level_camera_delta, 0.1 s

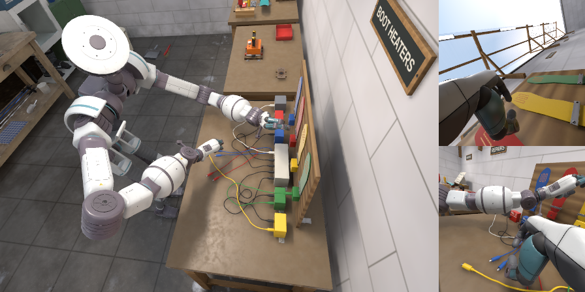R -148 1028 793, 7 90 43, 88 -26 40, 10, tips 24 37 133, 26 80 135, 9 54 93. L 216 802 713, 84 -16 -52, 45 73 51, 11, tips 24 -36 133, 26 -80 136, 9 -54 93. Base. Camera 1127, -9 78 62, 99 11 0

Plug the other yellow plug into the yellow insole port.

R467525536505508525499t500500500i500500500m500500500 L500501500500500500501m500500500 B500500500
